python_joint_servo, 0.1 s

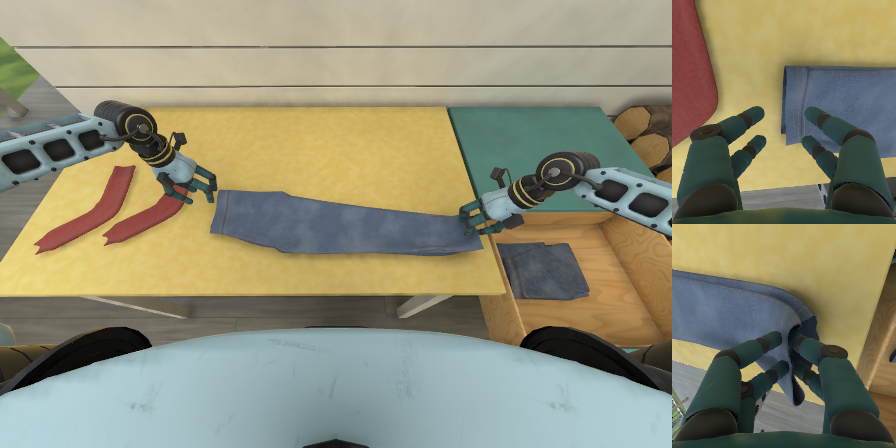R joints 75 83 -98 108 -80 61 -71, 395 -329 868, 0 33 -94, 0 -94 -33, 0, tips 19 -8 129, 19 5 131, -19 15 127, -19 -1 128. L joints 94 66 -114 93 -84 67 -65, 479 350 887, 1 -10 -100, 0 -100 10, 41, tips 19 29 131, 19 -28 131, -19 -28 131, -19 29 131. Torso joints 722. Base. Head 0 62. Camera 118 0 1402, 47 0 -88, 0 -100 0
right.servo_j([1.306, 1.450, -1.707, 1.891, -1.397, 1.066, -1.242])
right.gripper.move(0.000)
right.move_thumb(0.019, -0.008, 0.129)
right.move_index(0.019, 0.005, 0.131)
right.move_middle(-0.019, 0.015, 0.127)
right.move_ring(-0.019, -0.001, 0.128)
left.servo_j([1.648, 1.149, -1.981, 1.623, -1.465, 1.177, -1.138])
left.gripper.move(0.041)
left.move_thumb(0.019, 0.029, 0.131)
left.move_index(0.019, -0.028, 0.131)
left.move_middle(-0.019, -0.028, 0.131)
left.move_ring(-0.019, 0.029, 0.131)
torso.move(0.722)
base.move(0.000, 0.000, 0.000)
head.move(-0.001, 1.082)

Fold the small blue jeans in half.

right.servo_j([1.347, 1.452, -1.668, 1.972, -1.419, 1.129, -1.138])
right.move_thumb(0.018, 0.017, 0.113)
right.move_index(0.019, -0.035, 0.097)
right.move_middle(-0.019, -0.016, 0.109)
right.move_ring(-0.019, 0.032, 0.100)
left.move_middle(-0.019, -0.029, 0.131)
